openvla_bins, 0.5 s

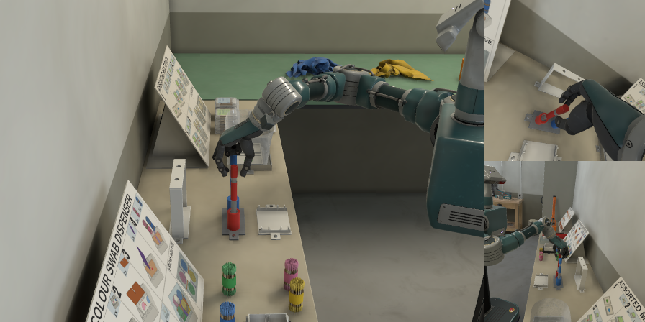R -19 24 1429, -3 90 43, -98 -10 15, 28, tips 15 25 124, 24 69 126, 7 69 125, -10 41 61, -22 40 55. Base. Camera 854, 1 -89 -46

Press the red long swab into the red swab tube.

134 88 107 128 128 128 97 128 124 128 127 132 127 128 133 128 128 128 130 129 127 130 128 128 128
